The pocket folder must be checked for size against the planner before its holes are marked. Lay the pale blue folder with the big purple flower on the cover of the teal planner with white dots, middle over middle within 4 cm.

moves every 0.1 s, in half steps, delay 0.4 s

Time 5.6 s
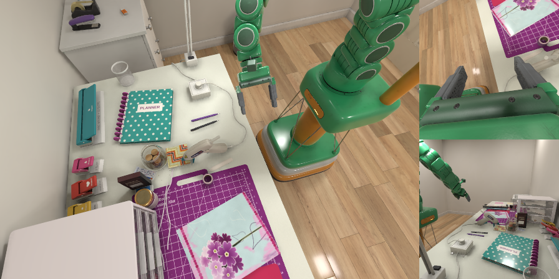C563 R534641346519566427402512485094e555550430

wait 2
R498500497
R494500492499500503500
R491500487499502503500
R489500483499502503500
R485500478501502504500e493496478
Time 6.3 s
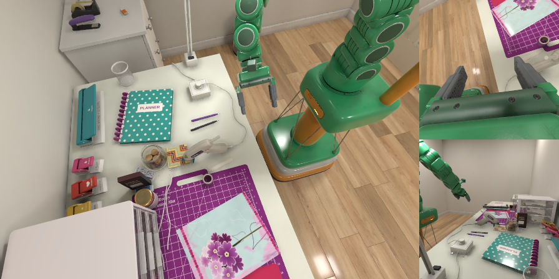C563 R534641346519566427402512485094e555550430

R482500473500504507500e493494471
R478502467498504508500e493498471
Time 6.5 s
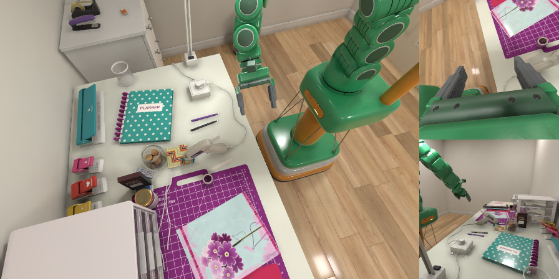C563 R534641344518566427402510485094e554550430

R474502465500504510500e489500469
R473502460500504510500e491498465
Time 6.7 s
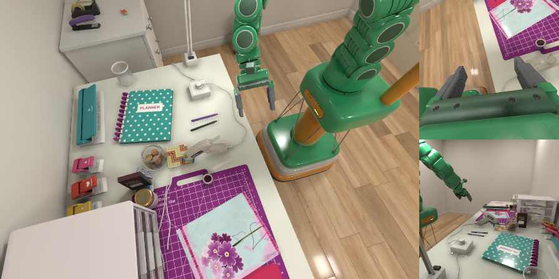C563 R532641342517566427402509485094e554551428

R473502456501506512500
R469502451501506512500
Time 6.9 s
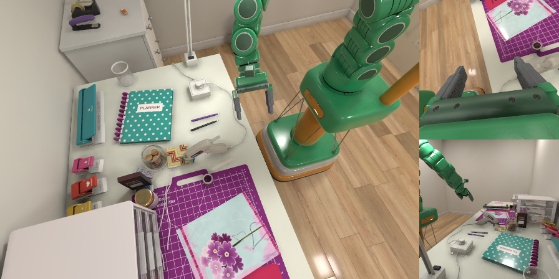C563 R530641339514567427401507487094e553550425

R467502448502506513500e491498451
R469502446502506513500e494494444
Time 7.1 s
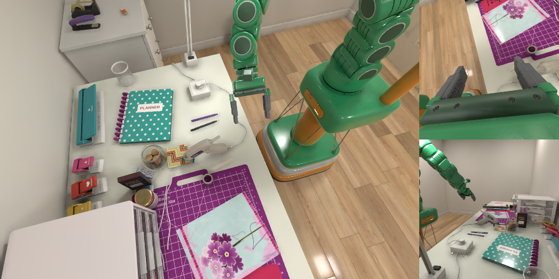C563 R527642335511567427401503488094e551550422

R467502445503508515500e495496446
R465502441504508517500e498498443
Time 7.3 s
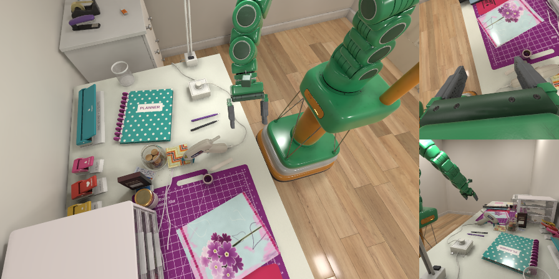C563 R524642330507568427401499490094e550549417

R467502440502508518500e499496438
R467502440502508518500
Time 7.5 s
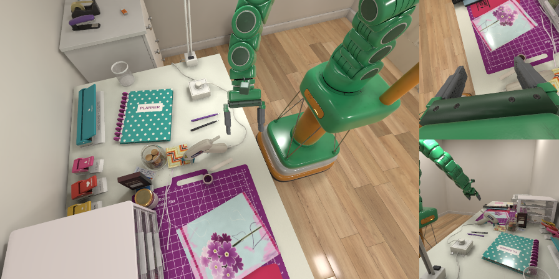C563 R520642324503569427400495492094e549549412

R471500440505508518500
R472500437506510520500e509496431
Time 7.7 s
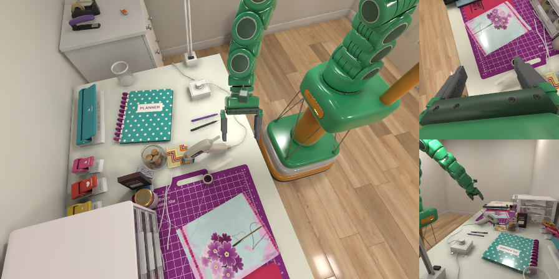C563 R516643316496570429401488494094e548549402

R477500438508510519500e513494426
R479500440508508519500e516496427
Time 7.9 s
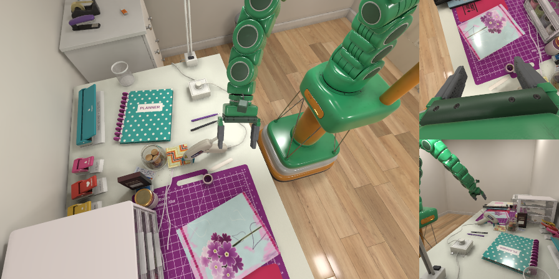C563 R513644311491570429401484496094e547548398

R483500439508508519500e517498428
R488502443511510519500e521500428
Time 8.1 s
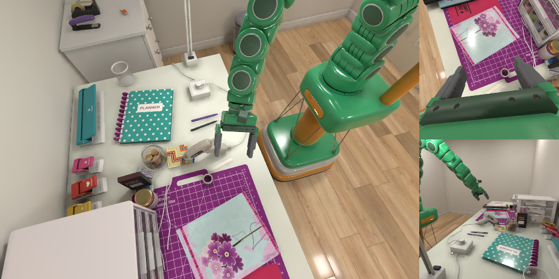C563 R510644304485571431403477499094e547548391

R496500445511508519500
R499500445511508519500
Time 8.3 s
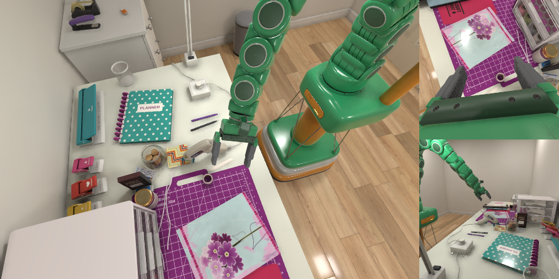C563 R508644297478572434404471501094e548548382

R502502450512508518500e531500428
R509502453512508518500e531504435
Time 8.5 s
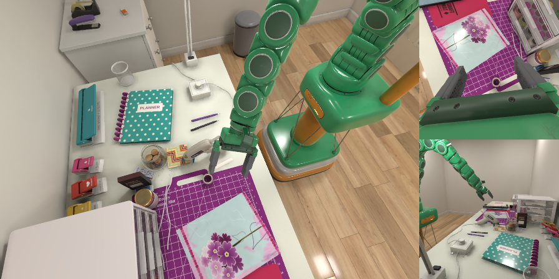C563 R506644291471573438406465502094e550547374

R516504453515508519500e538502428
R521500457514506517500e542502430
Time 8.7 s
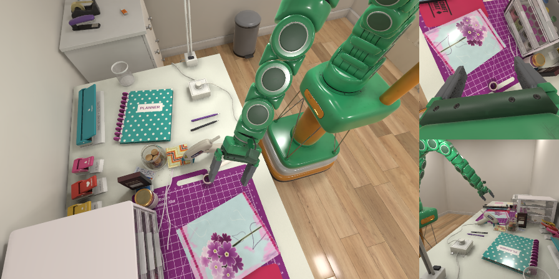C563 R505644285465573441409458503094e553547365

R522496461514506517500e544500436
R526496463516506516500e547500437
